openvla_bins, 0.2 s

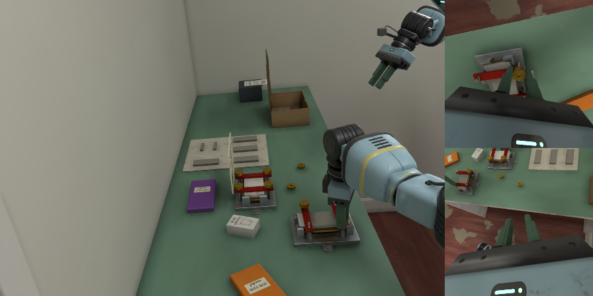R 486 -206 1327, -53 83 18, -30 -39 87, 26. L 289 173 1011, 11 90 43, -43 43 -79, 26. Base. Camera 1506, -11 -90 -43

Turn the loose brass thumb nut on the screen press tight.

128 128 128 128 128 128 60 128 128 128 127 123 125 95 128 128 128
